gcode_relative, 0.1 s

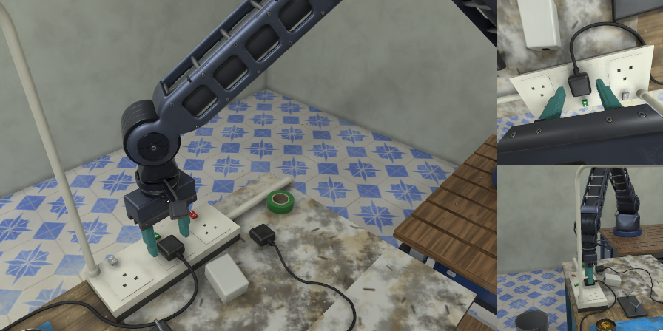R 566 650 889, 0 0 -100, 0 100 0, 58. Camera 101 895 1403, 59 -57 -57, -70 -72 0

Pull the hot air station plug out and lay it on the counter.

G91 G1 X-0.8 Y-0.6 Z-1.0
